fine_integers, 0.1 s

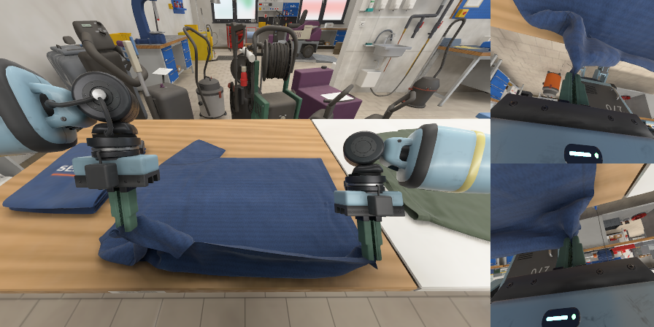R 341 -252 84, -77 1 -64, -1 -100 0, 4. L 364 212 159, -54 -1 -84, 0 -100 1, 4. Base. Head 0 42. Camera 218 0 435, 74 0 -67, 0 -100 0
34125,-25189,8422,-28442,124,13255,387,36439,21221,15891,30024,-45,-8895,369,0,0,0,-13,7334

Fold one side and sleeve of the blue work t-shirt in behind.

34739,-25189,8006,-28325,124,13503,237,38165,21211,14374,29985,-4,-9312,336,1,0,0,-16,7336
